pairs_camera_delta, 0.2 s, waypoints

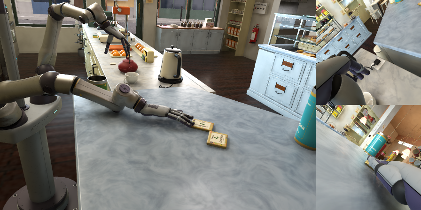R 50 107 982, 39 87 30, 89 -27 -37, 27, tips 61 114 82, 33 157 108, 6 159 122, -21 153 114. L -243 -313 1379, -6 90 43, -100 -5 -5, 106, tips 17 12 136, 28 -115 137, 6 -116 138, -18 -116 134. Camera 1473, 6 -90 -43

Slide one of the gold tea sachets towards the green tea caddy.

R: position x=+0 y=+6 z=+2 rotation rx=+0.4 ry=-0.2 rz=+1.0 grip=-3 thumb thumb_x=+0 thumb_y=+0 thumb_z=+0 index index_x=+0 index_y=+0 index_z=+0 middle middle_x=+0 middle_y=-5 middle_z=+4 ring ring_x=+0 ring_y=+0 ring_z=+0 | L: position x=+0 y=+0 z=+0 thumb thumb_x=+0 thumb_y=-1 thumb_z=+1 index index_x=+0 index_y=+0 index_z=+0 middle middle_x=+0 middle_y=+0 middle_z=+0 ring ring_x=+0 ring_y=+0 ring_z=+0
